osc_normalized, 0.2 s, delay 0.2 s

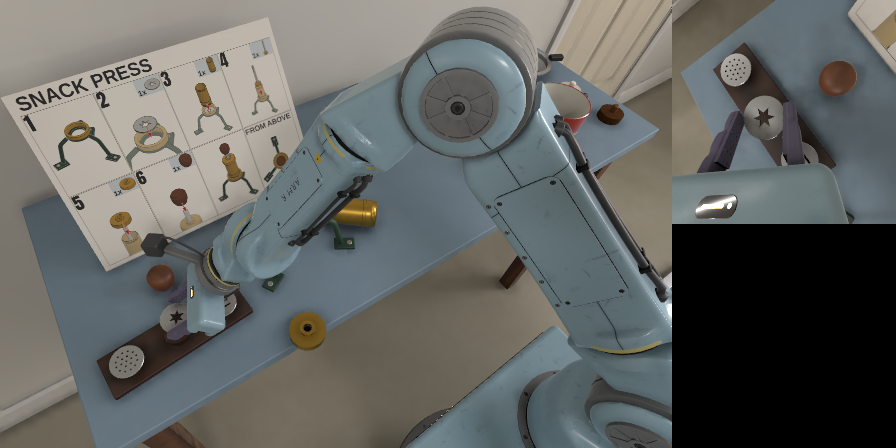R 532 380 63, 30 66 -69, 91 -42 0, 47. Camera 171 380 678, 46 -37 -81, -58 -82 5

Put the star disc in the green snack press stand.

[0.025, -0.252, 0.111, 0.000, -0.001, -0.088, -0.03]
